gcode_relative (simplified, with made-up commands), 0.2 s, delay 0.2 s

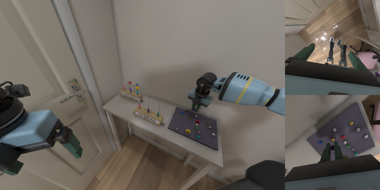R 528 -458 905, 5 -10 -99, -91 -41 0, 13. L 329 160 1097, 0 0 -100, 0 -100 0, 110. Base. Camera 193 -22 1337, 78 -20 -60, -25 -97 0

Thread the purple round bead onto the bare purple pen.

T1 G91 G1 X13.4 Y41.7 Z15.6 A-0.3 B0.1 C3.6 S8.9
